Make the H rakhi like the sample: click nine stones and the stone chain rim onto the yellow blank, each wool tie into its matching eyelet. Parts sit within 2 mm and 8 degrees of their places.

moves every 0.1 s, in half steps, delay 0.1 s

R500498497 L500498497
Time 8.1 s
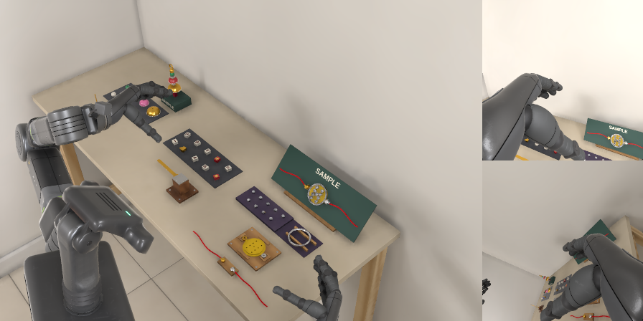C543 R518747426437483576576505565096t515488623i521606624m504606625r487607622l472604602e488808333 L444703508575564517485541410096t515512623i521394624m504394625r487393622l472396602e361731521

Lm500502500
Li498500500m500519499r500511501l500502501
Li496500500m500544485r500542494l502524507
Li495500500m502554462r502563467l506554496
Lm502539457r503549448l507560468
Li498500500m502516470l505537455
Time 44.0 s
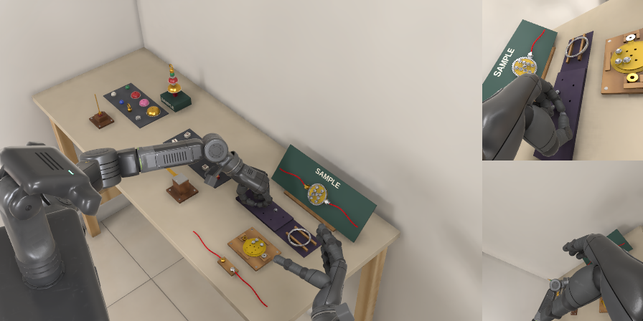C543 R519722426437483576576505565096t515488623i521606624m504606625r487607622l472604602e487774324 L497803527508600497404508527000t517465606i519445608m507457569r490459561l478460555e397753517

L500476434500498500500
L502482424
L502488421500498500500
L502492421
L502498421
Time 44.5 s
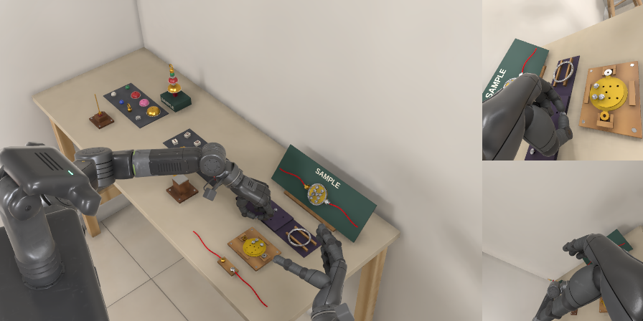C543 R519722426437483576576505565096t515488623i521606624m504606625r487607622l472604602e487774324 L497799510508600498404508525000t517465606i519445608m507457569r490459561l478460555e394752517

L503506422500498500500
L503512428
L502516446
L501518467
L500514483499498499500
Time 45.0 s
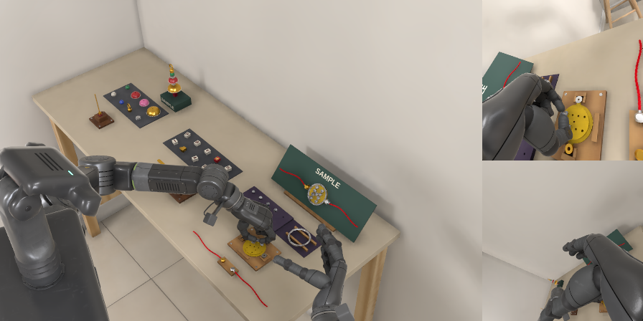C543 R519722426437483576576505565096t515488623i521606624m504606625r487607622l472604602e487774324 L498802493508600498403508524000t517465606i519445608m507457569r490459561l478460555e395757514

L498510493
L499504499500500500500
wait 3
L499498499
L497500497
L497504497
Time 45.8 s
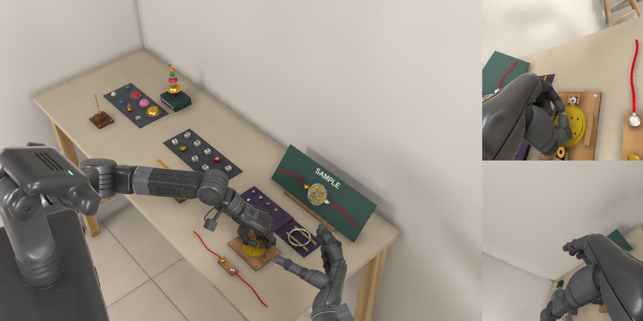C543 R519722426437483576576505565096t515488623i521606624m504606625r487607622l472604602e487774324 L498804491508600498403508524000t517465606i519445608m507457569r490459561l478460555e395758513

L499508499
hold
hold
hold
Li500501500
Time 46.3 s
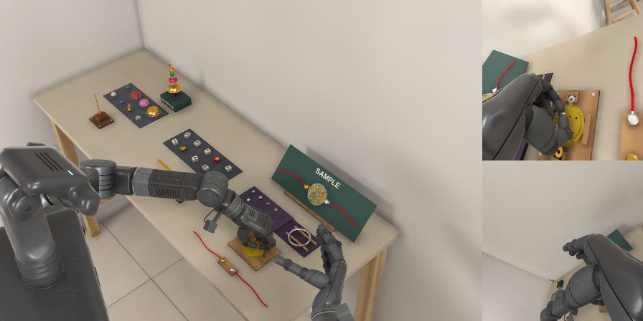C543 R519722426437483576576505565096t515488623i521606624m504606625r487607622l472604602e487774324 L498806491508600498403508524000t517465606i519445608m507457569r490459561l478460555e394759513

Lt500500499i500501500
Lt500501500i500499500
Lt500502500i500498499
Lt500503501i500497500
Lt500501500i499495500m500500502r500500502l500500501
